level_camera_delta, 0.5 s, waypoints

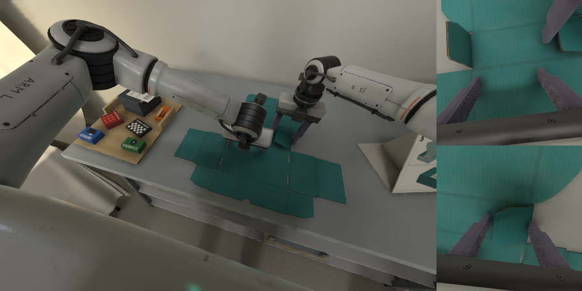R 238 466 404, -7 100 2, 95 7 -32, 73. L 101 469 372, 14 88 45, 95 0 -30, 105. Base. Head 17 52. Camera 488, 0 79 62, 100 0 0

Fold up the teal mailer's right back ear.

R514478499497500493461 L500511499498500501501 E499500
